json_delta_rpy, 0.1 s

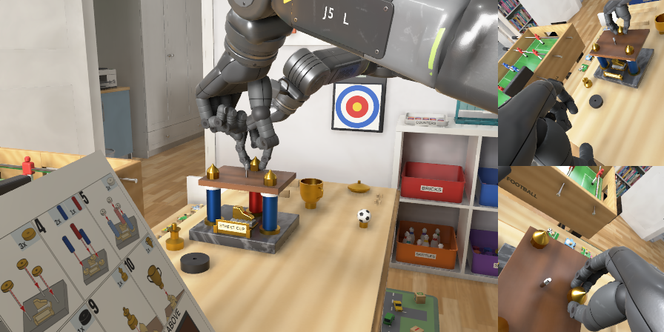R 539 -341 886, 0 0 -100, 83 -56 0, 17, tips 15 31 124, 24 61 125, 6 64 124, -10 43 56, -22 42 51. L 569 25 1000, -12 -7 -99, -49 87 0, 28, tips 16 -17 107, 16 -76 108, 6 -44 74, -10 -40 66, -21 -39 60. Base. Camera 596 604 1125, -4 -97 -25, -100 5 0

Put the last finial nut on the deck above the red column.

{"right": {"rotation": {"roll": 0.0, "pitch": -0.1, "yaw": -10.4}, "grip": 0.02}, "left": {"position": {"x": 0.3, "y": 0.3, "z": -0.2}}}
